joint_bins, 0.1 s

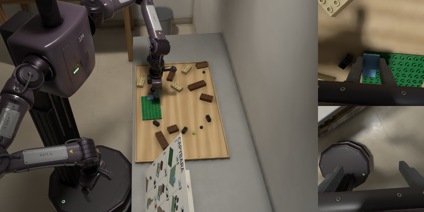R joints 53 77 -84 124 -68 -23 132, 306 -298 68, 0 0 -100, 0 -100 0, 110. L joints 77 72 -113 119 -60 -20 -21, 325 296 47, 0 0 -100, 44 -90 0, 31. Torso joints 781. Base. Camera 824 -846 1286, -27 63 -73, 93 37 -3

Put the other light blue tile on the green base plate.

128 128 128 128 128 128 128 255 127 127 128 126 130 127 127 0 128 128 128 128
